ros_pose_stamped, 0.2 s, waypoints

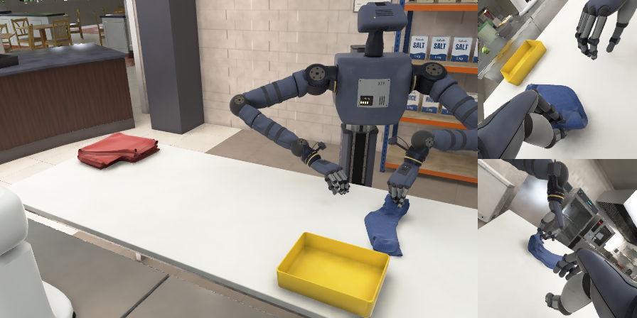R 410 -146 57, 31 35 -88, 59 65 47, 38, tips 15 20 124, 21 73 126, 4 73 125, -13 74 122, -28 76 109. L 475 38 60, -7 6 -100, -68 73 9, 1, tips 15 -33 125, 21 -48 125, 4 -48 126, -13 -47 122, -28 -90 109. Base. Camera 1762 -345 783, -91 -12 -41, -11 99 -4
right_pose: {position: {x: 0.4104, y: -0.1460, z: 0.0568}, orientation: {x: 0.349, y: 0.906, z: 0.225, w: 0.085}}
right_gripper: {position: 0.0383}
right_thumb: {thumb_x: 0.0150, thumb_y: 0.0202, thumb_z: 0.1245}
right_index: {index_x: 0.0208, index_y: 0.0734, index_z: 0.1256}
right_middle: {middle_x: 0.0042, middle_y: 0.0735, middle_z: 0.1252}
right_ring: {ring_x: -0.0126, ring_y: 0.0737, ring_z: 0.1218}
right_little: {little_x: -0.0278, little_y: 0.0763, little_z: 0.1095}
left_pose: {position: {x: 0.4745, y: 0.0377, z: 0.0602}, orientation: {x: 0.367, y: -0.929, z: -0.041, w: 0.021}}
left_gripper: {position: 0.0006}
left_thumb: {thumb_x: 0.0150, thumb_y: -0.0326, thumb_z: 0.1251}
left_index: {index_x: 0.0211, index_y: -0.0484, index_z: 0.1250}
left_middle: {middle_x: 0.0040, middle_y: -0.0479, middle_z: 0.1258}
left_ring: {ring_x: -0.0125, ring_y: -0.0472, ring_z: 0.1218}
left_little: {little_x: -0.0279, little_y: -0.0903, little_z: 0.1089}
base: {forward: 0.0000, left: 0.0000, turn_left: 0.000}

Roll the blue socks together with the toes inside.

right_pose: {position: {x: 0.4103, y: -0.1460, z: 0.0569}, orientation: {x: 0.349, y: 0.906, z: 0.226, w: 0.085}}
right_gripper: {position: 0.0382}
right_thumb: {thumb_x: 0.0151, thumb_y: 0.0206, thumb_z: 0.1247}
right_index: {index_x: 0.0208, index_y: 0.0735, index_z: 0.1255}
right_middle: {middle_x: 0.0043, middle_y: 0.0735, middle_z: 0.1251}
right_little: {little_x: -0.0278, little_y: 0.0760, little_z: 0.1094}
left_pose: {position: {x: 0.4793, y: 0.0339, z: 0.0633}, orientation: {x: 0.374, y: -0.922, z: -0.095, w: 0.041}}
left_gripper: {position: 0.0000}
left_thumb: {thumb_x: 0.0161, thumb_y: -0.0507, thumb_z: 0.1192}
left_index: {index_x: 0.0199, index_y: -0.0393, index_z: 0.1213}
left_middle: {middle_x: 0.0044, middle_y: -0.0430, middle_z: 0.1238}
left_ring: {ring_x: -0.0126, ring_y: -0.0477, ring_z: 0.1218}
left_little: {little_x: -0.0275, little_y: -0.0900, little_z: 0.1090}
